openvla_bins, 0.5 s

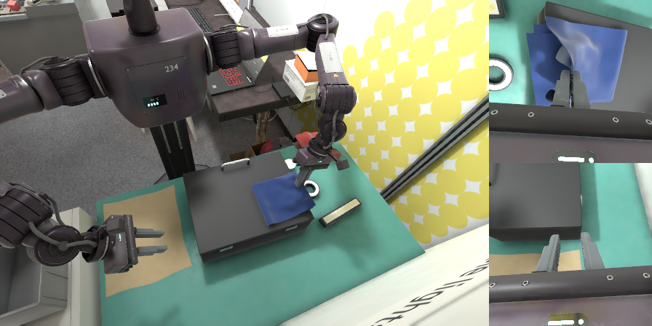R -207 191 580, 62 22 75, 36 77 -52, 28. L 177 63 767, -29 78 56, -86 5 -51, 3. Base. Camera 848, 6 -58 -82

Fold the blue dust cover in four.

128 128 128 128 128 128 65 126 128 128 128 128 128 0 128 128 128
